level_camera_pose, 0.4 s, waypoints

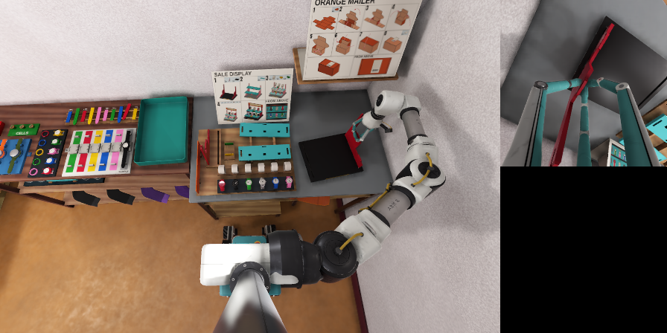R 541 1036 559, 1 100 0, -98 1 -20, 3, tips 0 -10 199, 5 5 198, -4 5 199. Base. Camera 1156, -1 93 36, 100 1 0
R635759390501600500402501480003t500500500i500500500m500500500 B500500500

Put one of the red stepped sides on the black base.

R635762390501600500402501480005t500515494i487490494m515487492
